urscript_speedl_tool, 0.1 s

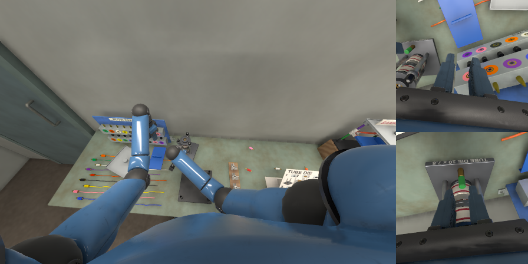R -109 792 402, 6 90 43, -99 -1 16, 25. L -279 682 461, 0 100 0, -81 0 58, 27. Base. Camera 901, 0 81 59, 100 0 0

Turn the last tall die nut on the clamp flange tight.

speedl(in_tool([-0.015, 0.003, -0.138, 0.00, 0.00, 0.00]), a=5) # right
rq_move(188) # right
speedl(in_tool([0.000, 0.000, 0.000, 0.00, 0.00, 0.00]), a=5) # left
rq_move(183) # left
set_base([0.000, 0.000, 0.00])
